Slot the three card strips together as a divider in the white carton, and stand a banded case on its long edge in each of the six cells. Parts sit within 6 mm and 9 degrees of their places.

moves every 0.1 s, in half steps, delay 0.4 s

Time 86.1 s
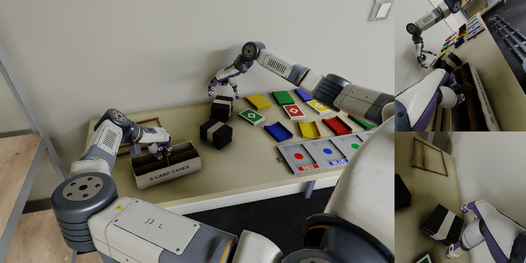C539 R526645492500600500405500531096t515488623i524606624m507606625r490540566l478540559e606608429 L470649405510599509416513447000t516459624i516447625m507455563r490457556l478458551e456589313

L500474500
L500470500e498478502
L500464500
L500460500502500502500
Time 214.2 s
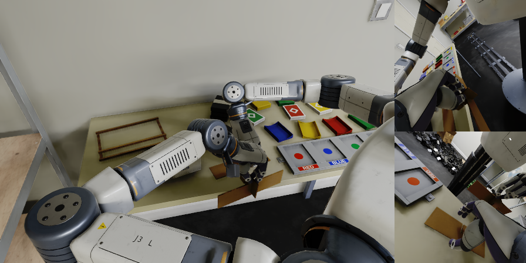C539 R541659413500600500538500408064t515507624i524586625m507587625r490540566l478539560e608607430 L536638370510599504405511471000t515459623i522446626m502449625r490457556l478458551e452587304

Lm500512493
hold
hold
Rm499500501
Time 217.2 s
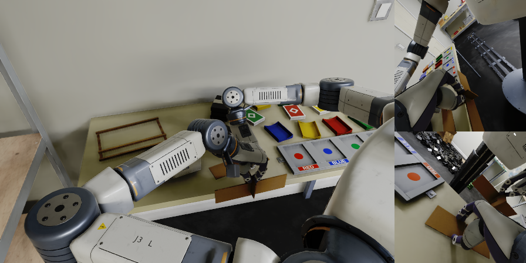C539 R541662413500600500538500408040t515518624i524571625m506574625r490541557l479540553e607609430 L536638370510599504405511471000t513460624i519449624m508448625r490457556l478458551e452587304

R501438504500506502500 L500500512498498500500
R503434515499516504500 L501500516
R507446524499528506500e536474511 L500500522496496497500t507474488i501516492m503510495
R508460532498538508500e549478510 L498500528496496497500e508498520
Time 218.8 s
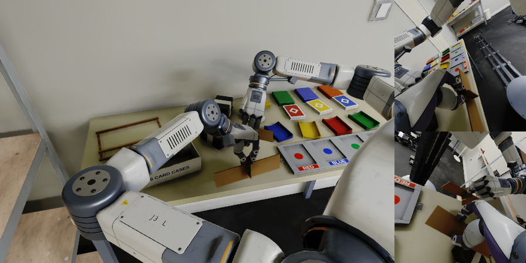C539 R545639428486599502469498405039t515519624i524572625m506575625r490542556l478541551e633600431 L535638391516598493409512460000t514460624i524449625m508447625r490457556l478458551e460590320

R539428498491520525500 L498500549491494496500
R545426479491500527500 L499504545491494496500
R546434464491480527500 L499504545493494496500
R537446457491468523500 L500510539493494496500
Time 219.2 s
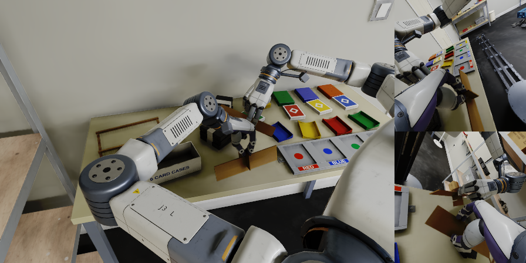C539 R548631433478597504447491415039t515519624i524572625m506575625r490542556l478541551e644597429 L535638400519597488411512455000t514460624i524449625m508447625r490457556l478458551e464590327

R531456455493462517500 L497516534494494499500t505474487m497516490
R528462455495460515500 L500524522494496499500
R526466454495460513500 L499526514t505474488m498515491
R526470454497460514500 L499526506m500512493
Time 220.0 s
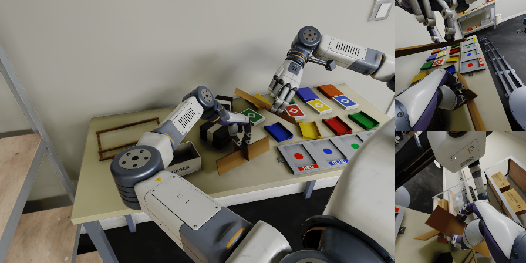C539 R561611417456588483482472405039t515519624i524572625m506575625r490542556l478541551e656594424 L535644411523595481414511449000t515460624i524448625m504448625r490457556l478458551e473595336

R510486480497482505500 L500508500i496512494m498514492
R504494489 Lm497515491
R501498496500496500500
Re502494500 Li497514494m498514492
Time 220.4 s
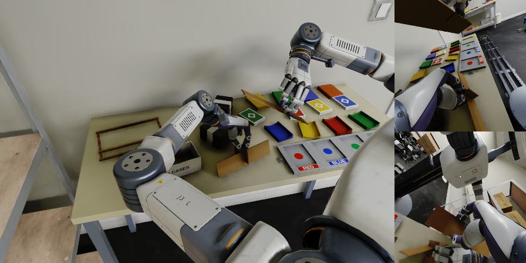C539 R565606410455584471506471405039t515519624i524572625m506575625r490542556l478541551e654595425 L535647412523595481414511449000t516460624i524448625m508447625r490457556l478458551e473597336

Lm501510494
hold
hold
Lt503475488m499513493
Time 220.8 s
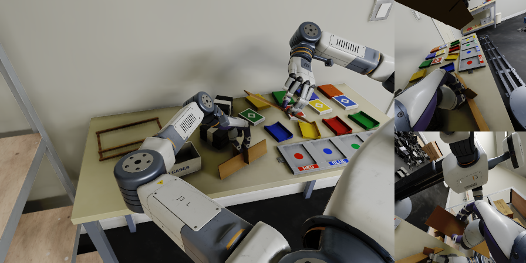C539 R565605408455584469511470405039t515519624i524572625m506575625r490542556l478541551e654595425 L535647412523595481414510449000t515460624i523447625m504449624r490457556l478458551e473597336

hold
hold
L500502500498502500500i497513494m497514492
L502504500498504502500
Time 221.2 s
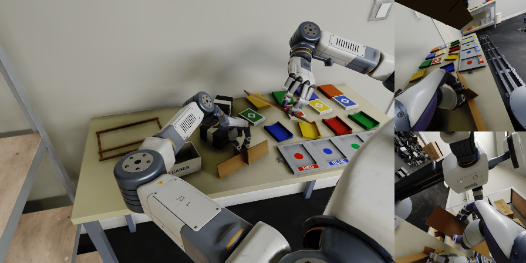C539 R565605408455584469510470405039t515519624i524572625m506575625r490542556l478541551e654594425 L535647412523595481414511449000t516460624i524447625m507448625r490457556l478458551e473597336

L502506502496504501500
L502506502
L502506500498502502500i496511495m498513492
L502504500498502502500
L500502500498502502500
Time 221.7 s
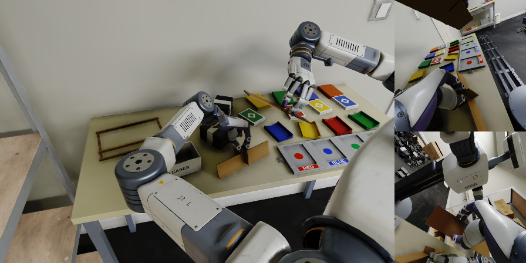C539 R565605408455584469510470405039t515519624i524572625m506575625r490542556l478541551e654594425 L535648411522595479414510451000t516460624i525448625m507448625r490457556l478458551e475597337

Lm496515492
hold
hold
R500498500 L500500500t501486494i497506497m497508495
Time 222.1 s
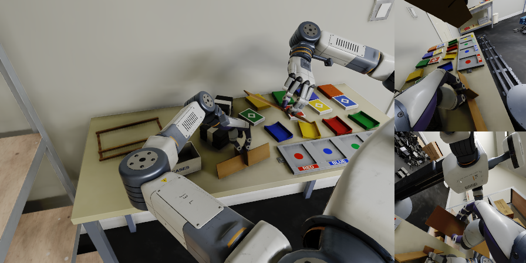C539 R565605408455584469510470405039t515519624i524572625m506575625r490542556l478541551e654594425 L536649412521595477413508452000t516460624i525448625m509448625r490457556l478458551e476597338

L500498500t500499500i500501500m500501500
R500498500 Lt500502500i500498500m501498500
Lt500503500i501496500m501496500
Lt500508500i502489501m501489500r500501502l500501501
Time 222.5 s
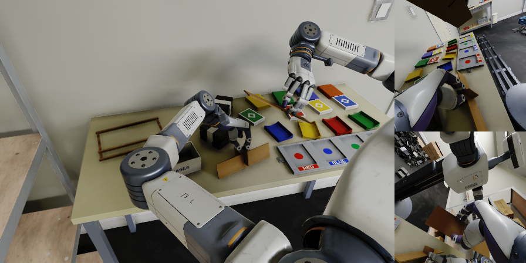C539 R565605408455584469510470405039t515519624i524572625m506575625r490542556l478541551e654594425 L536649412521595477413508452000t516460624i525447625m508448625r490457556l478458551e476597338

R500500500500502500500 Lt499509500i499491500m499490500r500501504l500502504
R497502505500506500500 L500498502t499505500i498495500m499494500r500502507l501503504
R496506511498510502500 L499494504t499501500m498499500l501501505
R489510522498520502500 L499486504
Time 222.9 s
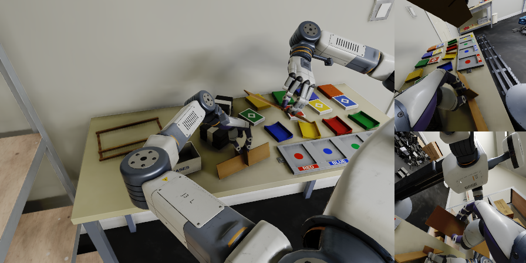C539 R565605408455584469510470405039t515519624i524572625m506575625r490542556l478541551e654594425 L536648412521595477413508452006t516464624i526442625m508443625r490458556l478458551e476597338

R485512532495528503500 L497480505r500500502l500500503
R482514539495536503500 L494472507r500500502e501476506
R479514543495540503500 L492464509r500500502l500500502
R479514545495542503500 L486456509503498496500r500500502
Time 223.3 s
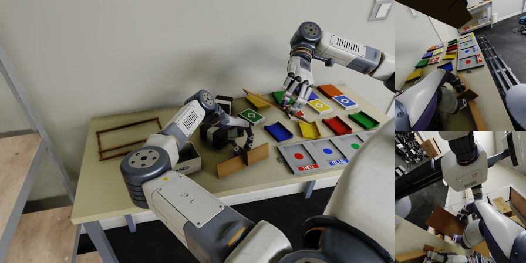C539 R564606410453583471504469405039t515519624i524572625m506575625r490542556l478541551e655594425 L535647412521595477413508452017t515469624i524437625m507437625r490459563l479461557e476597338

R477516544495542503500 L480452506506494493500
R477516542495542503500 L469458500509490487500
R476516540495542503500 L463468491511488484500
R474516540495542503500 L460474488514486480500
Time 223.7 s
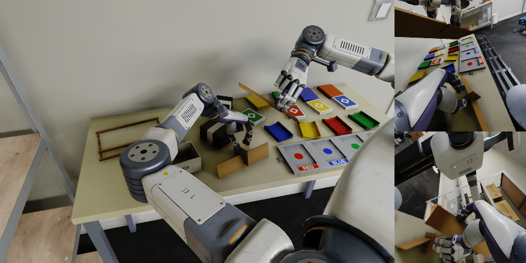C539 R560608418446582481481466408039t515519624i524572625m506575625r490542556l478541551e660593422 L534641414522595477413508452017t515469624i524437625m507437625r490460565l479461559e476593339

R471520541493542505500 L460476486514486480500
R469524541491540504500 L462476488512486480500
R466530538489538504500 L462476488512488480500
R454542525485526505500 L461474490512488480500e471518451
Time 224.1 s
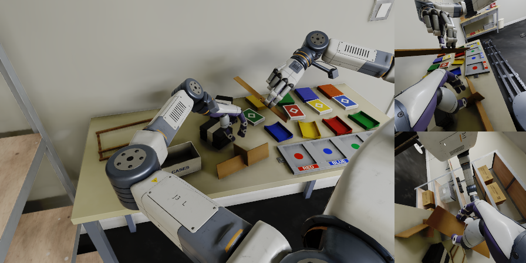C539 R555612427441580494458463417039t515519624i524572625m506575625r490542556l478541551e664593420 L528634413532594486418520446017t515469624i524437625m507437625r490460566l479461559e469594332

R447554510482508507500e462534517 L462476488514488480500e473518452
R453550489482486507500e449542522 L462476488514488480500
R466540475487470505500e447538522 L460476488515488478500
R481528463491460504500 L460476488512488480500
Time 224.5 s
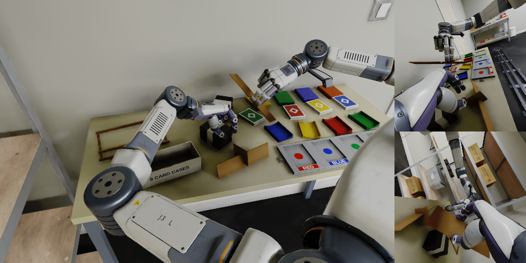C539 R549617434438579503441456433039t515519624i524572625m506575625r490542556l478541551e664595419 L521629411545589497426535442017t515469624i524437625m507437625r490460566l479461559e462598322

R488522461493458505500 L460476488512488480500
R490518459493458503500 L460474488512488480500
R491518462495458503500 L459476490515488478500
R491516462495458503500 L461474490515490478500
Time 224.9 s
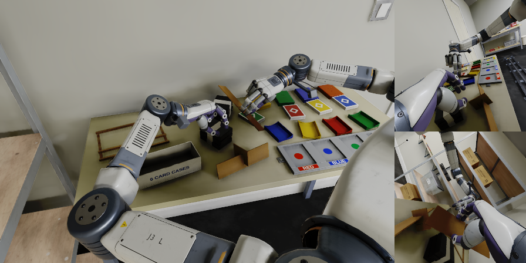C539 R541625430436576486453447429039t515519624i524572625m506575625r490542556l478541551e654602423 L514624410556582509437549440017t515469624i524437625m507437625r490460566l479461559e458603313

R492516460495458503500 L461476490515490478500
R492514458495458503500 L464476489514490480500e506542473
R492514458496458501500 L467482491512490482500e511548474
R492514460496462501500 L486494497509494486500e516546489
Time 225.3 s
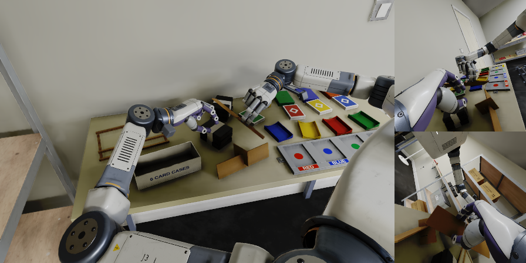C539 R540629422441573466475443421039t515519624i524572625m506575625r490542556l478541551e644608426 L507619408565573521449563441017t515469624i524437625m507437625r490460566l479461559e457609306

R493514464496464501500 L503506505506496489500e518538500
R495510474498474502500 L514512509
R497506483500482502500 L513510507
R498504489 L507506504
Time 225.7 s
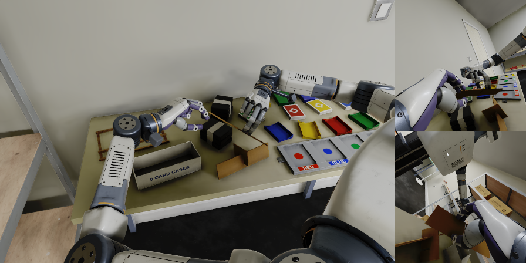C539 R539631413452571449498441420039t515519624i524572625m506575625r490542556l478541551e633612428 L501615407572563531461573444017t515469624i524437625m507437625r490460566l479461559e458616301

R499502496500496500500
hold
hold
hold
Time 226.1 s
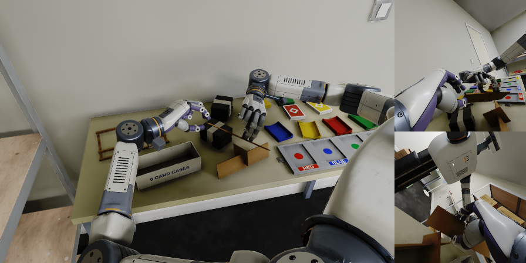C539 R538633409458570442509440421039t515519624i524572625m506575625r490542556l478541551e627614428 L503617408573560532463574444017t515469624i524437625m507437625r490460566l479461559e460620302

L506504501
L510510502502500498500
L515516505
R500500500 L515516507
L515514507
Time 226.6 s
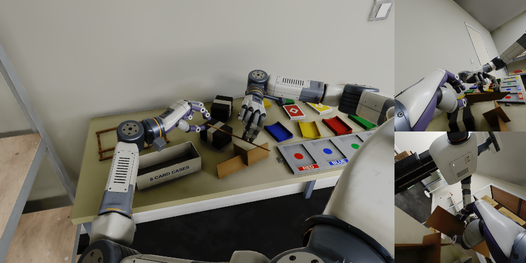C539 R538633409459570442510440421039t515519624i524572625m506575625r490542556l478541551e626614428 L503617408573560532463574444017t515469624i524437625m507437625r490460566l479461559e460620302

L513512507
hold
hold
L500500500
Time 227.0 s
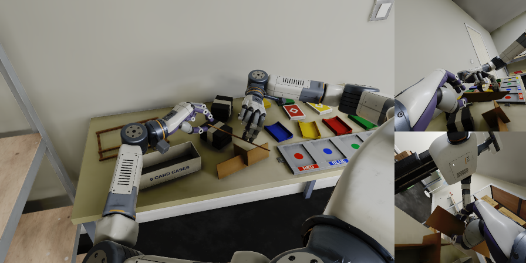C539 R538633409459570442510440421039t515519624i524572625m506575625r490542556l478541551e626614428 L506619409573560533463575445017t515469624i524437625m507437625r490460566l479461559e462622303

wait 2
Lt500496500i500505500m500505500
hold
Lt500496500i500505500m500505500
L500500500500498500500t500496500i499506500m500505500
Li500505500m500505500
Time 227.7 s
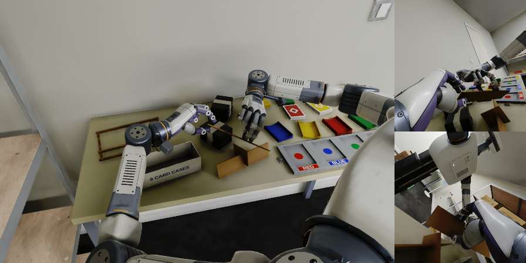C539 R538633409459570442510440421039t515519624i524572625m506575625r490542556l478541551e626614428 L507620410573560533463575445016t515469624i524438625m507437625r490460566l479461559e462623303

Lt500497500i500506500m500505500
Lt500496500m500505500
Lt500500499i499502499m500501500
Lt501493498i498504498m499503498r500500499
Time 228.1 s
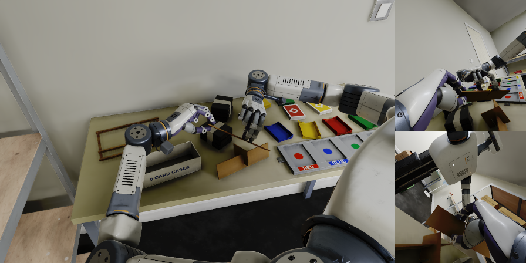C539 R538633409459570442510440421039t515519624i524572625m506575625r490542556l478541551e626614428 L507620410573560533464575445004t515464624i524444626m507444625r490460566l479461559e462623303

R500498500t500507499i500499499m500496499l500500501 Lt501487495i498506497m499505496r500500497l500500497
Rt500499500i500506500m500503500r500498502l500500503 Lt502483494i498508497m499507496l501500497
R500498500t500490500i500513500m500511500r500498507l501498507 L500498500r500500497
Rt500486500i500515500m500513500r500498509l501498505 Li498508497r500500497l501499498
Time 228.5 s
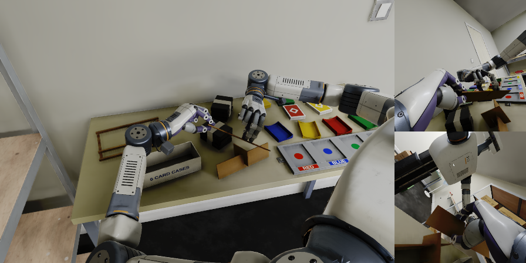C539 R538633409459570442510440421039t515519624i524572625m506575625r490542556l478541551e626614428 L507620410573560533464575445001t515463624i524448626m507447626r490460566l479461559e462623303

R504496503i500511500l500499502 L498500500l500500498
R508488510i500505500r500501503l500500502 L496502497r500500497l500500498
R516476522r500500501 L485500493496498499500r500500497l500500498
R523460535500502500500r500500501l501499502e513474509 L470492486492492498500
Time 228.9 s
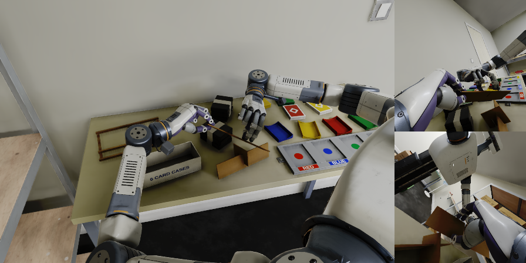C539 R538632409459570442510440421052t515514624i524581625m506581625r490540561l478540555e626614428 L507620410573560533464575445000t515461624i523448625m506448625r490460562l479461556e462623303

R523460537499506494500l501500501 L445478479486484499500r499499498l500499498
R513470527501516484500l501500501 L424466472480478498500e462454447
R500490512503522474500 L407458467474474497500e457440440
R491500504504526470500l500500501 L399456465472472496500r500499499l500499499e459434439
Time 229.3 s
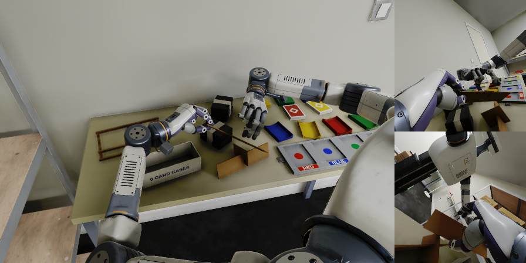C539 R540630412459570442510440421068t515505624i524588625m507588625r490540566l478539558e628612429 L506620409573560533464574444000t515461624i523448625m506448625r491460559l479460553e461622301

R487508502504526468500 L401458464472470496500
R486508499504526470500 L409464467475470495500
R488508500504528470500 L419476467473470492500t501485495r500499499
R488508498504528470500 L434488472476470489500
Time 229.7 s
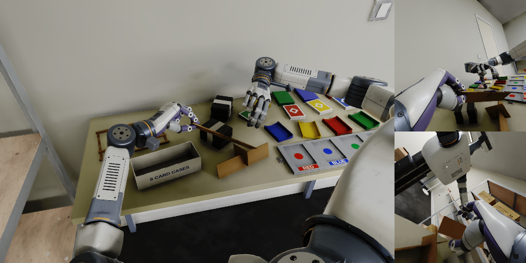C539 R542625416461575447494440420068t515505624i524588625m507588625r490540566l479539559e631607430 L491614404569564535475566429000t515461624i523448625m506448625r490459557l478459552e454612290

R488510500504528470500 L450502476476470487500
R485510501504528470500 L462512478478470485500
R485508501504526470500 L472522478481470484500e495474454
R486508499504526470500 L482530480481470482500
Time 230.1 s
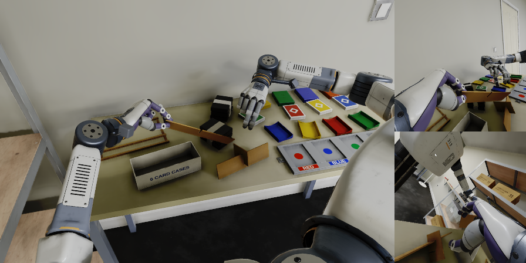C539 R540627417468584455468446422068t515505624i524588625m506588625r490540566l478539560e634604430 L474608398564567536493553415000t515461624i523448625m506448625r490458556l478458551e450603280

R486508499504526470500e499476506 L491536484484470480500
R486510499504528470500e499474506 L497542485484470478500
R485510501504528470500 L503548486484468476500
R485510501504528470500 L509552487484468476500
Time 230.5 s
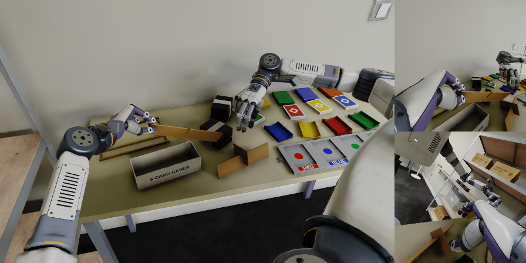C539 R538629417479590462445457428068t515505624i524588625m506588625r490540566l478539560e635601431 L467611394564566540515540410000t515461624i523448625m506448625r490458556l478458551e449599271

R486510499504528470500 L515556489486470477500
R486512499504526470500 L518558491486470477500
R488518500503522474500 L518554493488472479500
R492526500501514484500 L514540493491478484500
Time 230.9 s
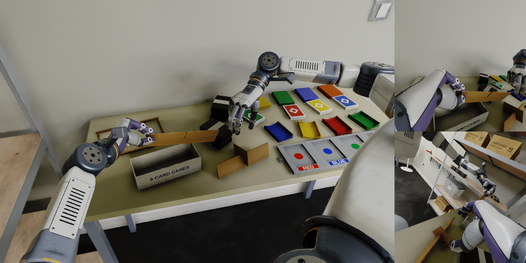C539 R535631417491594467426471440068t515505624i524588625m506588625r490540566l478539560e634597432 L466619391564561546538526412000t515461624i523448625m506448625r490458556l478458551e449596265

R496534501502510490500 L514530493495486487500e499468506
R498538502501506494500 L513526495494490489500e501514494
R498538500501504494500 L509526496494488489500e505546487
R498534500 L503522496496488491500e507554483
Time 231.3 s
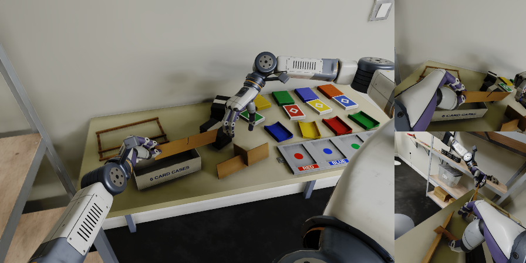C539 R533634417503595469413487452068t515505624i524588625m506588625r490540566l478539560e631595432 L469629390563557553557513419000t515461624i523448625m506448625r490458556l478458551e448587264

R500526500 L500514498497490495500
L500506500498496498500
L500500500
R500500500
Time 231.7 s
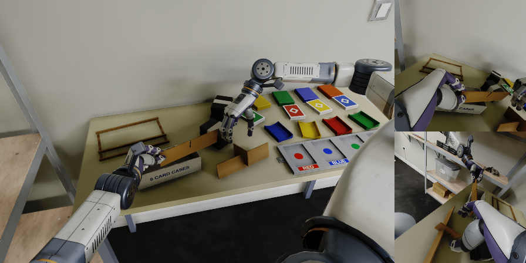C539 R533641417506595469411491455068t515505624i524588625m506588625r490540566l478539560e630597432 L471634389563554556564505423000t515461624i523448625m506448625r490458556l478458551e449592263

hold
hold
Rt500502500i500499500m500499500
R500508500t500513500i500488500m500488500
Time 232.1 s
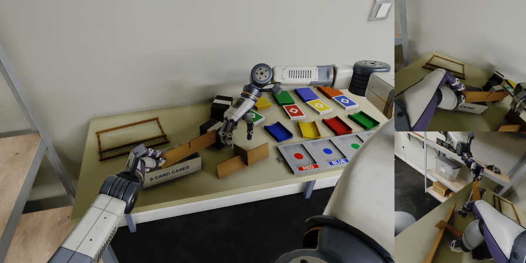C539 R533643417506595470411492455068t515505624i524588625m506588625r490540566l478539560e630597432 L472635388562553557566504425000t515461624i523448625m506448625r490458556l478458551e449595262

R498516500
R498522500t500512500i500488500m500488500
R498522502500500502500t500510500i500488500m500488500
R500522502t500509500i500488500m500488500
R500520500t500509500i500488500m500489500
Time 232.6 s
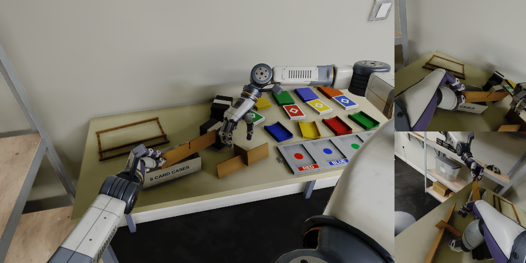C539 R533644417506595470411492455055t515512624i524582625m507582625r490540566l478539560e630598432 L472635388562553557566504425000t515461624i523448625m506448625r490458556l478458551e449595262

R500516500t500510500i500494500m500495500
R500514500t500501500i500498500
Rt500505499i499496499m500496499r500500498l500500499
Rt500500499i500499500m500499500r500500499l501500500 Lt500485494m500506497
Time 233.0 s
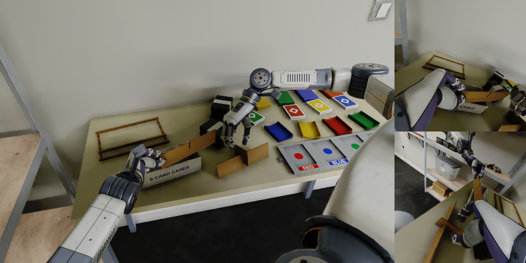C539 R533648417506595469411491455027t515524624i524567626m506566625r490540566l478539560e630600432 L471635388562553557566504425000t515461624i523448625m506448625r490458556l478458551e449595262

Rt500505499i500497499m500498499l501500499
Rt500501500i500501500m500501500r500500501l500500501
Rt500501500i500499500m500499500l500500501
Rt500502501i500497501m500496501
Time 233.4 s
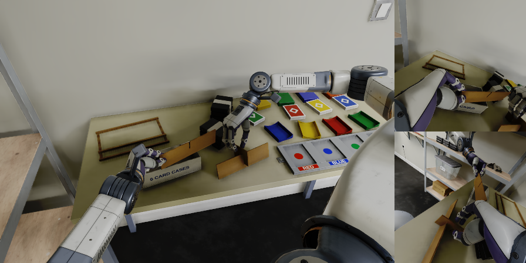C539 R533650417506595469411491455016t515530624i523561625m506561625r490540565l478539559e630601432 L471635388562553557566504425000t515461624i523448625m506448625r490458556l478458551e449595262

hold
Rt500503501i500495500m500495500
Rt500504500i500494499m500494499
Rt500505500i500494500m500494500
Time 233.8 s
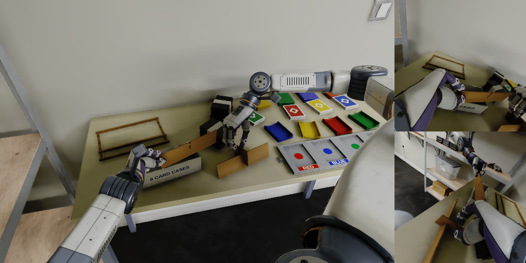C539 R533650417506595469411491455012t515532624i524560625m506560625r490540566l479539560e630601432 L471635388562553557566504425000t514461624i523448625m507447625r490458556l478458551e449595262

Rt500505500m500495500
Rt500501500i500499500m500499500
Rt501510496i499495497m499496497r500500498l500500498
Rt502520491i497491495m499492494r500500497l501500497
